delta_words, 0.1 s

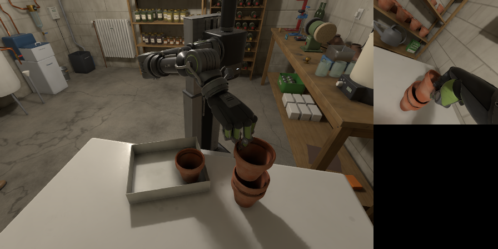R 125 304 326, 12 98 -19, 52 -22 -82, 1, tips 15 41 112, 25 57 111, 6 59 113, -12 46 56, -25 44 52. Camera 496, -2 61 80, 100 3 0

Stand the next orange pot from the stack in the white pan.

R left 38 up 21 away 22 ccw 2 close 1t506527486i498488496m500490495r500500500l500500501
